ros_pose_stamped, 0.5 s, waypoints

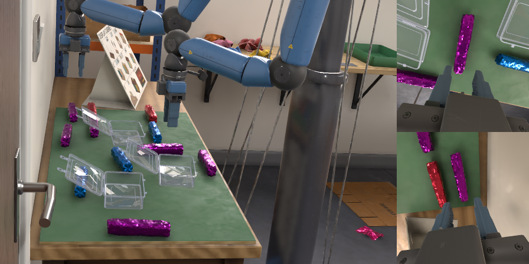R 527 -441 159, 1 -1 -100, 99 -14 1, 37. L 325 -52 115, 0 0 -100, -11 -99 0, 37. Base. Camera 937 1492 639, -39 -86 -32, -92 38 10
right_pose: {position: {x: 0.5268, y: -0.4408, z: 0.1587}, orientation: {x: 0.756, y: 0.655, z: 0.001, w: 0.007}}
right_gripper: {position: 0.0375}
left_pose: {position: {x: 0.3254, y: -0.0515, z: 0.1149}, orientation: {x: 0.998, y: -0.056, z: 0.000, w: 0.001}}
left_gripper: {position: 0.0371}
base: {forward: 0.0000, left: 0.0000, turn_left: 0.000}

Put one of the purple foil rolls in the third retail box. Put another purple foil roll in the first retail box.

right_pose: {position: {x: 0.5252, y: -0.4378, z: 0.1078}, orientation: {x: 0.756, y: 0.655, z: -0.003, w: 0.000}}
left_pose: {position: {x: 0.3254, y: -0.0505, z: 0.1146}, orientation: {x: 0.998, y: -0.057, z: -0.002, w: -0.002}}
base: {forward: -0.0002, left: 0.0008, turn_left: 0.000}
